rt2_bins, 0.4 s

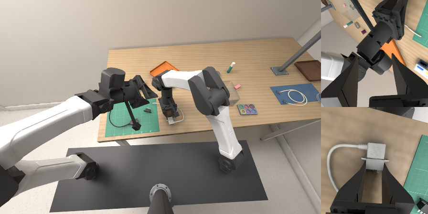R 320 -71 16, -24 -7 -97, -19 98 -2, 29. L 327 24 206, 51 -66 -55, 0 64 -77, 61. Camera 19 -3 688, 48 -2 -87, -5 -100 0

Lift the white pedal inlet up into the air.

0 137 127 147 131 132 109 190 133 127 119 108 118 135 57
